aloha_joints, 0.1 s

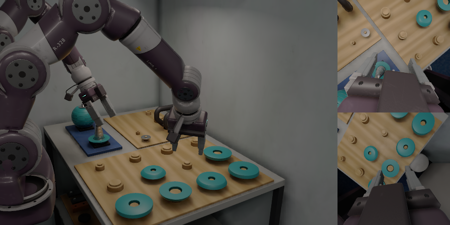R joints 11 14 22 99 37 39 -84, 489 -186 184, 27 33 -90, 72 -70 -4, 61. L joints 25 6 29 114 57 35 -123, 411 237 145, 34 -37 -87, -74 -67 0, 89. Torso joints 685. Base. Camera 11 -875 579, 49 81 -33, 86 -51 1
[0.443, 0.109, 0.510, 1.993, 0.998, 0.606, -2.140, 0.94, 0.192, 0.238, 0.378, 1.735, 0.648, 0.676, -1.472, 0.65, 0.685, 0.000, 0.000, 0.000]

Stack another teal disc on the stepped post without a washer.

[0.276, 0.077, 0.518, 2.020, 1.040, 0.553, -2.066, 0.89, 0.206, 0.262, 0.403, 1.730, 0.696, 0.646, -1.483, 0.47, 0.685, 0.000, 0.000, 0.000]
